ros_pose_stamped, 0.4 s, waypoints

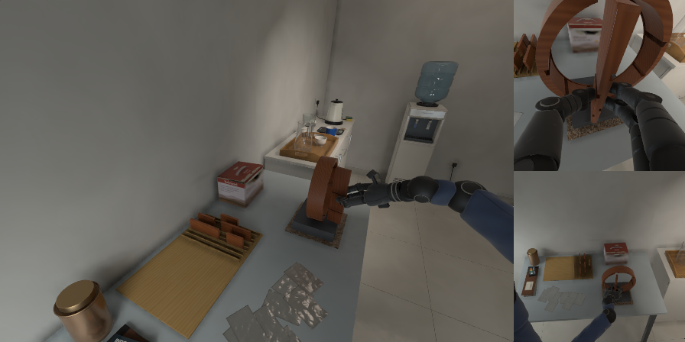R 272 -911 182, 64 -57 -53, -63 -77 6, 9, tips 0 -16 176, 15 16 178, -15 15 178. Base. Camera 509 -146 657, 11 -89 -45, -99 -12 0
pose: {position: {x: 0.2717, y: -0.9111, z: 0.1818}, orientation: {x: 0.827, y: -0.279, z: 0.449, w: 0.191}}
gripper: {position: 0.0095}
thumb: {thumb_x: 0.0000, thumb_y: -0.0164, thumb_z: 0.1761}
index: {index_x: 0.0152, index_y: 0.0159, index_z: 0.1778}
middle: {middle_x: -0.0152, middle_y: 0.0152, middle_z: 0.1775}
base: {forward: 0.0000, left: 0.0000, turn_left: 0.000}

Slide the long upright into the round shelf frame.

pose: {position: {x: 0.2784, y: -0.9167, z: 0.1813}, orientation: {x: 0.828, y: -0.264, z: 0.453, w: 0.201}}
gripper: {position: 0.0000}
thumb: {thumb_x: 0.0000, thumb_y: -0.0004, thumb_z: 0.1685}
index: {index_x: 0.0152, index_y: 0.0032, index_z: 0.1724}
middle: {middle_x: -0.0152, middle_y: 0.0037, middle_z: 0.1731}
